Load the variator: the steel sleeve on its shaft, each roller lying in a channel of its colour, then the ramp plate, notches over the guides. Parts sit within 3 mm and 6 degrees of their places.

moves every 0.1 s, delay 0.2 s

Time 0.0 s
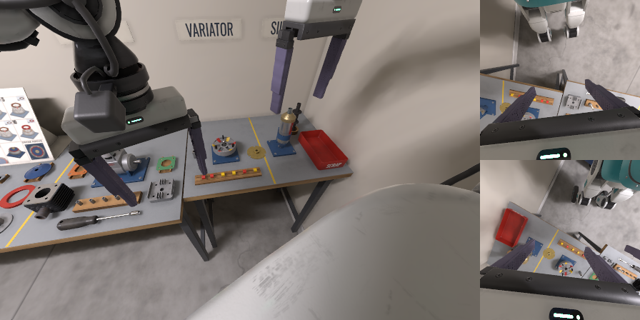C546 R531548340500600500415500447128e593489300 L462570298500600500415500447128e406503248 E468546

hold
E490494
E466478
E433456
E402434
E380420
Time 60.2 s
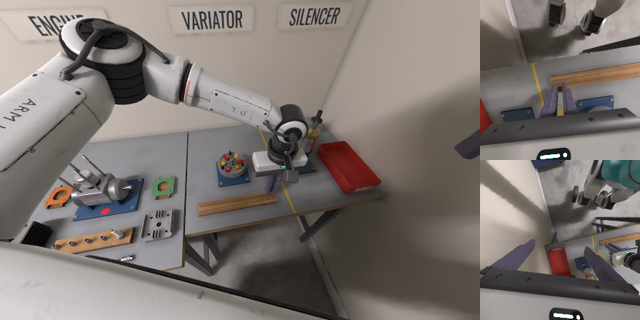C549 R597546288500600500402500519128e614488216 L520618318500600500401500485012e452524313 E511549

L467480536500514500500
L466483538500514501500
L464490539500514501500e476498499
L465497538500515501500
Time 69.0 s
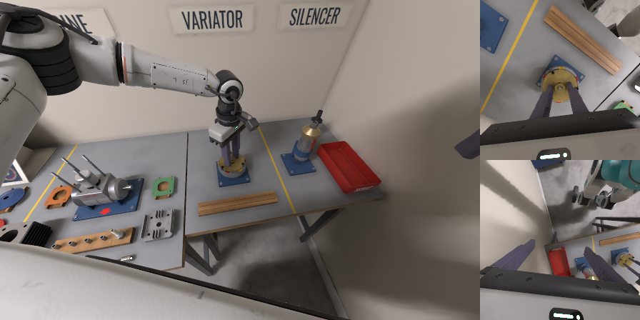C549 R597546288500600500402500519128e615488216 L489614345500600500442500419037e426520313 E511549

L500496500
L500487500
L501477498500500500524
L501468496
L501462493
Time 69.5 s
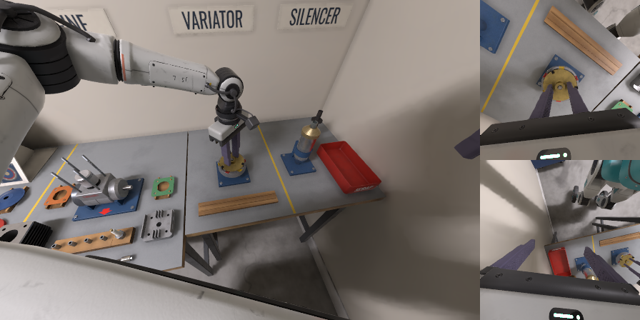C549 R597546288500600500402500519128e615488216 L489612345500600500442500419037e426519312 E511549

L502458487e497477492
L503459483e497475490
L504463481
L504471482
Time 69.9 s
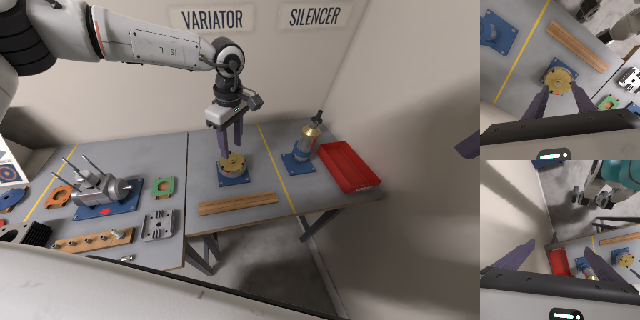C549 R597546288500600500402500519128e615488216 L490594341500600501442501419061e424508308 E511549

L502479485
L502487491
L501495496
hold
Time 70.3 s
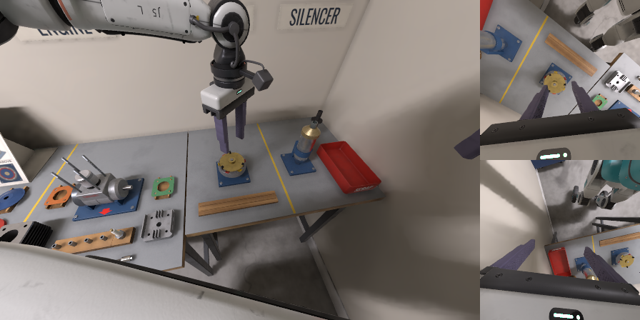C549 R597546288500600500402500519128e615488216 L491582334500600501442501419061e422504306 E511549

hold
hold
hold
hold
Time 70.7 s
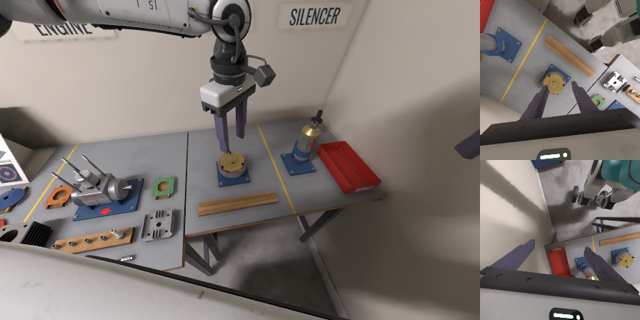C549 R597546288500600500402500519128e615488216 L492581333500600500442500419061e422503306 E511549

hold
hold
hold
hold
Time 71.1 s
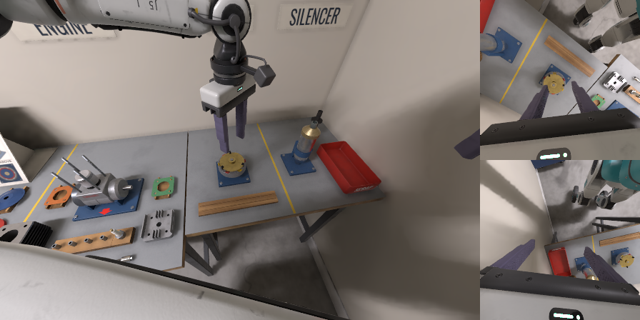C549 R597546288500600500402500519128e615488216 L492581333500600500442500419061e422503306 E511549

hold
hold
hold
hold
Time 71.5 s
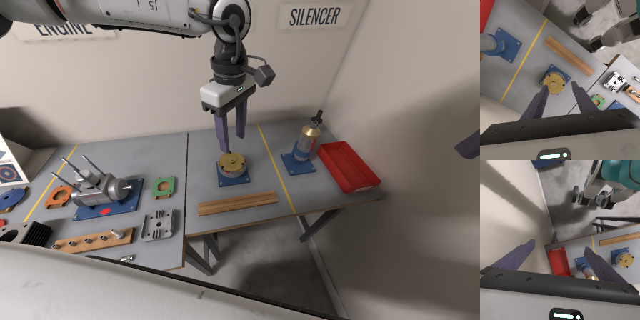C549 R597546288500600500402500519128e615488216 L492581333500600500442500419061e422503306 E511549

done
